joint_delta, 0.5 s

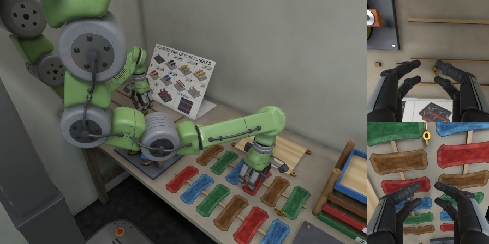R joints 35 -17 67 47 141 121 -72, 415 -423 70, 0 4 -100, -100 8 1, 27, tips 19 -22 146, 18 21 146, -18 22 147, -18 -22 146. L joints 2 9 1 103 119 150 27, 466 207 76, -1 -1 -100, -1 100 -1, 28, tips 19 22 146, 18 -22 147, -18 -22 146, -18 22 147. Torso joints 782. Base. Camera -137 -621 709, 59 55 -59, 67 -74 -1

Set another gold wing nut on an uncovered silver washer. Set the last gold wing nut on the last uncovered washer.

R615699349377555388432501t500500500i500500500m500501500r500500500 L528565441398646301755499t500499501i500500500m500500500r500501500 T508 B500500500
